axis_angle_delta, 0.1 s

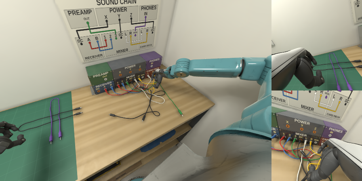R 499 -402 86, 18 37 -91, 89 -46 -1, 32, tips 16 14 110, 16 78 110, 6 44 74. L 525 242 119, 38 -28 -88, -90 -32 -29, 12, tips 17 -28 107, 17 -66 108, 6 -44 74. Base. Head -33 45. Camera 150 -44 509, 59 -39 -71, -55 -84 0

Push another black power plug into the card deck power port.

right position: 0.9 0.4 -0.2; rotation: 0.45 -0.30 -0.84 4.8; gripper: 1.8; thumb: 0.1 1.1 -0.4; index: 0.1 -0.8 -0.3; middle: 0.0 0.0 -0.1
left position: 0.0 0.0 0.0; gripper: 1.2; thumb: -0.1 0.0 0.0; index: 0.0 0.0 0.0; middle: 0.0 0.0 0.0
base: 0.0 0.0 0.0
head: -0.1 0.0
